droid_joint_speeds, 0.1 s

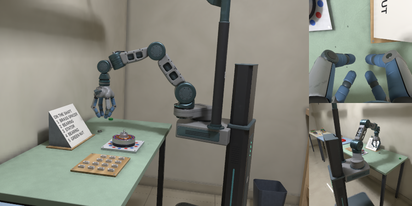R joints -67 42 30 86 1 64 58, 519 335 115, 0 -1 -100, 83 -55 1, 37, tips 0 -28 158, 28 0 157, 0 28 157, -27 0 157. Torso joints 568. Base. Camera -429 1643 456, 43 -89 -16, -89 -45 5

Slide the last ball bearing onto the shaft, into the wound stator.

[0.31, -0.14, 0.43, -0.31, 0.00, -0.12, -0.18, 0.77, 0.000, 0.000, 0.000, 0.000, 0.000, 0.000, 0.000, 0.000, 0.000, 0.000, 0.000, 0.000, 0.000, 0.000, 0.000, 0.00]
